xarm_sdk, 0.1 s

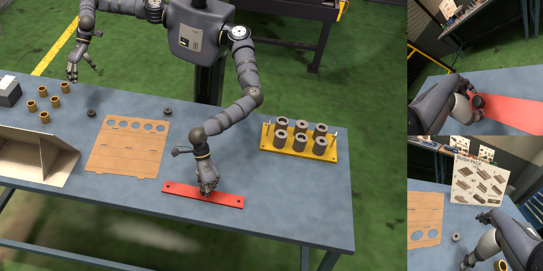R 523 -307 195, 5 29 -96, 98 -18 0, 96, tips 15 -12 123, 21 106 124, 4 106 125, -13 107 122, -28 104 102. L 700 404 43, 0 0 -100, -58 -82 0, 26, tips 15 -19 124, 15 -75 125, 6 -44 74, -10 -40 66, -21 -39 60. Base. Camera 1593 817 1371, -62 -30 -72, -48 87 5
right.set_servo_cartesian([522.6, -306.8, 194.8, 179.9, -17.0, 79.9])
right.set_gripper_position(850)
right.move_thumb(15.0, -12.0, 123.1)
right.move_index(21.1, 105.7, 124.2)
right.move_middle(4.0, 106.2, 125.3)
right.move_ring(-12.5, 106.8, 121.6)
right.move_little(-28.2, 104.4, 102.2)
left.set_servo_cartesian([700.0, 404.4, 42.7, 179.9, 0.1, -35.2])
left.set_gripper_position(228)
left.move_thumb(15.4, -18.5, 124.3)
left.move_index(15.3, -75.1, 125.0)
left.move_middle(6.3, -43.5, 74.1)
left.move_ring(-9.7, -40.0, 66.4)
left.move_little(-21.2, -38.8, 59.8)
base.move(0.0, 0.0, 0.0)

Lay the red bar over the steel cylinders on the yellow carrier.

right.set_servo_cartesian([522.3, -306.8, 195.0, 179.9, -17.0, 79.9])
right.move_thumb(14.9, -11.9, 123.1)
right.move_index(21.1, 105.6, 124.3)
right.move_middle(3.9, 106.2, 125.3)
right.move_ring(-12.6, 106.7, 121.6)
right.move_little(-28.2, 104.3, 102.2)
left.set_servo_cartesian([700.2, 404.4, 41.2, 180.0, 0.0, -35.2])
left.set_gripper_position(190)
left.move_thumb(15.4, -22.0, 124.3)
left.move_index(15.3, -71.1, 125.0)
left.move_middle(6.3, -43.5, 73.5)
left.move_little(-21.3, -38.9, 59.4)
